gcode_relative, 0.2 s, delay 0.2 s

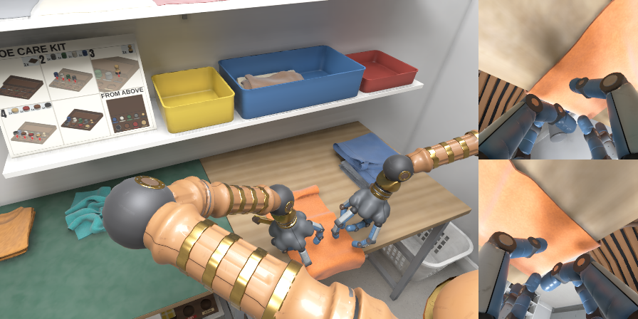R 564 -72 67, 0 34 -94, -100 0 0, 55, tips 0 -37 179, -20 0 145, 0 37 179, -56 0 179. L 564 120 67, 0 -34 -94, 100 0 0, 55, tips 0 37 179, -20 0 142, 0 -37 179, -62 0 179. Base. Camera 79 498 920, 73 -26 -64, -33 -94 1

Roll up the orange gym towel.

T1 G91 G1 X0.7 Y-1.8 Z-12.3 A0.0 B0.0 C0.0 S55.0
T2 G91 G1 X1.2 Y-1.4 Z-12.4 A0.0 B0.0 C0.0 S55.3
